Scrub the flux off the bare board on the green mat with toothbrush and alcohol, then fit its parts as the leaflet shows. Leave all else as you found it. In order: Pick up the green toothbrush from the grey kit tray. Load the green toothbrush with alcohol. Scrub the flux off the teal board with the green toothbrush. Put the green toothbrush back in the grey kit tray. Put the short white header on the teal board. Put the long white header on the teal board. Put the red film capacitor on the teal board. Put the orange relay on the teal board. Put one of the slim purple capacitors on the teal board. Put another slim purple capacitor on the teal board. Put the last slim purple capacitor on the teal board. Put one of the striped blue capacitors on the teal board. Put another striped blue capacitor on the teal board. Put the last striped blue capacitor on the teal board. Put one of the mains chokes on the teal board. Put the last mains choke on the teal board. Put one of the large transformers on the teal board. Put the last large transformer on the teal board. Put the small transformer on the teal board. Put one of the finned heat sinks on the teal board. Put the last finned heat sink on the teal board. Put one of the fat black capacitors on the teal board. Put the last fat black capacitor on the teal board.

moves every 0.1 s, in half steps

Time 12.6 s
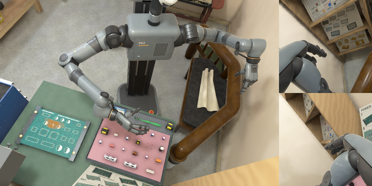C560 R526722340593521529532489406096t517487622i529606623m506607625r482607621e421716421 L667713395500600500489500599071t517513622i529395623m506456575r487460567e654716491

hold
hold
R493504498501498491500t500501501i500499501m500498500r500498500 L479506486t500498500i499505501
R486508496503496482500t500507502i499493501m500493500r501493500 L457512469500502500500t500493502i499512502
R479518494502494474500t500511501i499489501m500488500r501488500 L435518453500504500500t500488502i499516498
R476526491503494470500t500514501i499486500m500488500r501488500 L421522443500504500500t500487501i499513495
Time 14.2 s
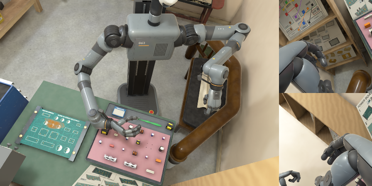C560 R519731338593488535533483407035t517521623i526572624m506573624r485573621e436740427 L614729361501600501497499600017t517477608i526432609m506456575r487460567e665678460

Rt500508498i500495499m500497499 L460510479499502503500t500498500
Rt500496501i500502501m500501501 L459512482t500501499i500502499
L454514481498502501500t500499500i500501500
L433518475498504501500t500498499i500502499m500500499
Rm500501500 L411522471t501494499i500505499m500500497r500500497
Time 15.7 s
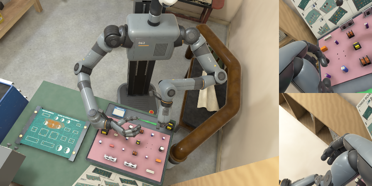C560 R519731338593488536533483407036t517521624i526572625m506573625r485573621e436740427 L553758350501600500506500600014t518474607i526433609m506456575r487460567e638721410

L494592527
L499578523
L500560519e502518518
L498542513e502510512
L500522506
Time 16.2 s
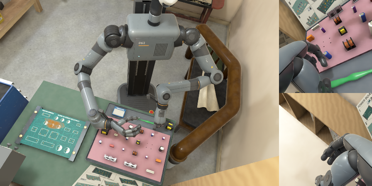C560 R519731338593488536533483407036t517521624i526572625m506573625r485573621e436740427 L552777356500600501508499600014t518474607i526433609m506456575r487460567e638728416

hold
hold
L500500500
L501500502
L499502511500498500500
L500508521498496501500
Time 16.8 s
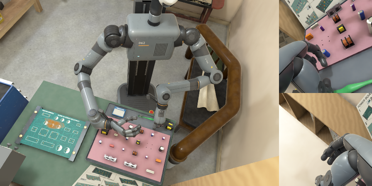C560 R519731338593488536533483407036t517521624i526572625m506573625r485573621e436740427 L552778357500600501507499600014t518474607i526433609m506456575r487460567e638729417

L499528530498494501500
L500546534500494500500
L498542521500496500500
L499528509
L500514500
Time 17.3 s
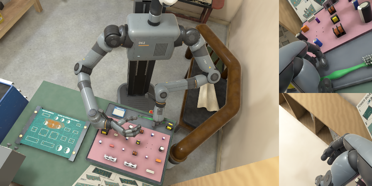C560 R519731338593488536533483407036t517521624i526572625m506573625r485573621e436740427 L552786363500600500503500600014t518474607i526433609m506456575r487460567e637734422

L502510499
hold
hold
hold
L499504496
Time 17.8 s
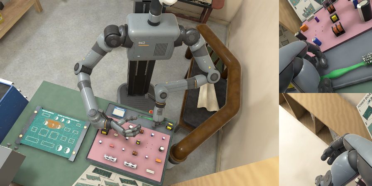C560 R519731338593488536533483407036t517521624i526572625m506573625r485573621e436740427 L552787363499600500503500600013t518474607i526433609m506456575r487460567e637734422

L498502494t499501501
L495502491e495496489
L491502486t500501501
L488502483
L488500481
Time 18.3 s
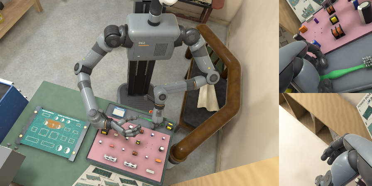C560 R519731338593488536533483407036t517521624i526572625m506573625r485573621e436740427 L550788360500600500503500600014t517475608i526433609m506456575r487460567e635734419

L488498483
L491500484
L493498490t500499500
L499498498
L510498505
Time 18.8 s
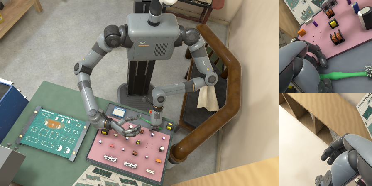C560 R519731338593488536533483407036t517521624i526572625m506573625r485573621e436740427 L548787357500600500503500600014t517475608i526433609m506456575r487460567e633734417

L519498509
L526498504
L529498499
L526500496
L518500497
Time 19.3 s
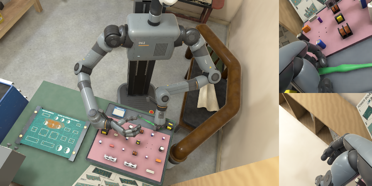C560 R519731338593488536533483407036t517521624i526572625m506573625r485573621e436740427 L555787357500600500503500600014t517474608i526433609m506456575r487460567e638732421

L510500499
hold
hold
hold
L499500498500506500500
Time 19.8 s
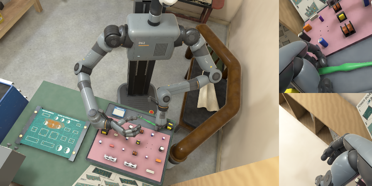C560 R519731338593488536533483407036t517521624i526572625m506573625r485573621e436740427 L556787357500600500504500600014t517474608i526433609m506456575r487460567e639732421

L498502494500516500500
L498502494500524500500
L498504494500526500500
L499504496500520500500
L499502498500510500500
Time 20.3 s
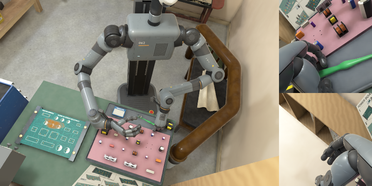C560 R519731338593488536533483407036t517521624i526572625m506573625r485573621e436740427 L556788356500600500523500597013t517474608i526433609m506456575r487460567e641728421

L500502500
hold
L500504500
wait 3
Lt500496499i499505500
hold
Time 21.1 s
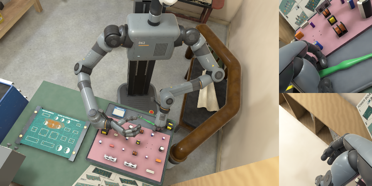C560 R519731338593488536533483407036t517521624i526572625m506573625r485573621e436740427 L556788356500600500523500597010t517472608i526436609m506456575r487460567e642728421

Lt500496500i499505500
Li499505500
L500498500i500505500
Lt500498500i500505500
L500500500t500497500i500505500
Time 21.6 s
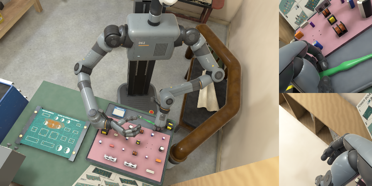C560 R519731338593488536533483407036t517521624i526572625m506573625r485573621e436740427 L556788356500600500523500597003t517469608i525443609m506456575r487460567e642728421

L500502500t500501500i500501500
Lt501498498i500502498m500500499r500500499
L500504500t501496498i500504497m500500497r500500497
Lt501495498i500505497
Lm500500497r500500497
Lt501494498i500506497m500500497r500500497
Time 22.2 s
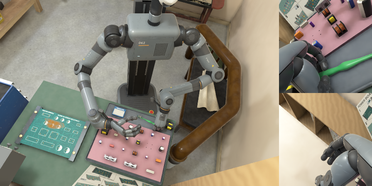C560 R519731338593488536533483407036t517521624i526572625m506573625r485573621e436740427 L555789355500600500523500597002t517468607i525444608m506456572r487460564e641728421

Lm500500497r500500497
Lm500500497r500500497
hold
Lm500500497r500499497
hold
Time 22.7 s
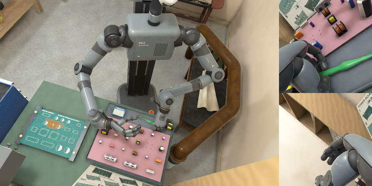C560 R519731338593488536533483407036t517521624i526572625m506573625r485573621e436740427 L555789355500600500523500597002t517468607i525444608m506456567r487459559e641728421

Lm500500497r500499498
L500498500
L500494500m500499498r500499499
L502484499499500503500
L501472497
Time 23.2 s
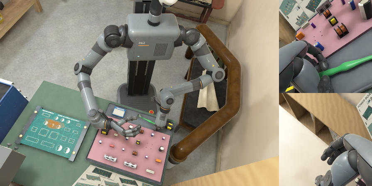C560 R519731338593488536533483407036t517521624i526572625m506573625r485573621e436740427 L556786355499600500523500597002t517468607i525444608m506455564r486458557e642728421

L501468497500498508500
L503470495502492518500
L504474492502490527500
L507472489501488531500
L507470487501486535500
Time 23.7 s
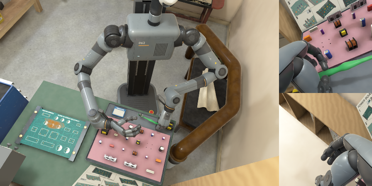C560 R519731338593488536533483407036t517521624i526572625m506573625r485573621e436740427 L556778353478598500514503599002t517468607i525444608m506455564r486458557e646726425

L506470486501486537500
L503472484501486537500e515500527
L503472482501486535500e512502526
L503472482501486535500e506508527
L503474482501486535500e503514529
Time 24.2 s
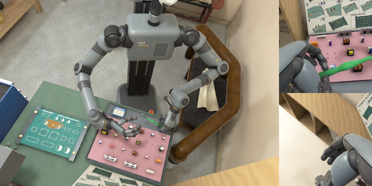C560 R519731338593488536533483407036t517521624i526572625m506573625r485573621e436740427 L556770349447585496500504600002t517468607i525444608m506455564r486458557e650727433

L499474484501486535500e498518526
L497474484501486535500
L497474484501486535500
L495476485501484535500
L491476486501484535500
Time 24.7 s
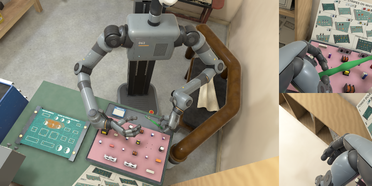C560 R519731338593488536533483407036t517521624i526572625m506573625r485573621e436740427 L554762344423563488485500599002t517468607i525444608m506455564r486458557e648733440

L488476489501486537500
L487474492501486535500
L486474494501486535500
L482474497501486535500
L480476502501486535500
